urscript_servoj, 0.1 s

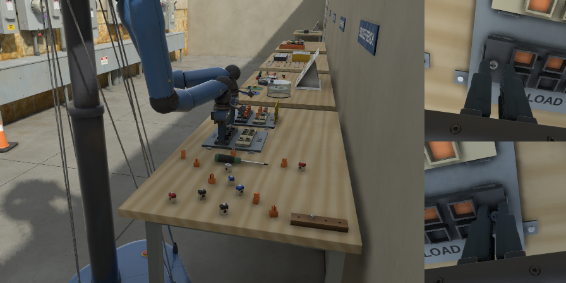R joints -30 4 93 0 -97 -115, 409 -28 40, 0 0 -100, -57 -82 0, 9. L joints -12 14 83 0 -97 157, 513 126 57, 0 0 -100, -57 -82 0, 15. Torso joints 818. Base. Camera -138 -1402 564, 32 88 -34, 94 -34 0
servoj([-0.5163, 0.0621, 1.6243, 0.0007, -1.6847, -2.0147]) # right
rq_move(229) # right
servoj([-0.2055, 0.2461, 1.4430, -0.0017, -1.6921, 2.7348]) # left
rq_move(216) # left
set_torso([0.818])
set_base([0.000, 0.000, 0.0000])

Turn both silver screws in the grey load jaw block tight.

servoj([-0.5155, 0.0615, 1.6189, 0.0002, -1.6792, -2.0156]) # right
rq_move(255) # right
servoj([-0.2045, 0.2489, 1.4315, -0.0016, -1.6841, 2.7339]) # left
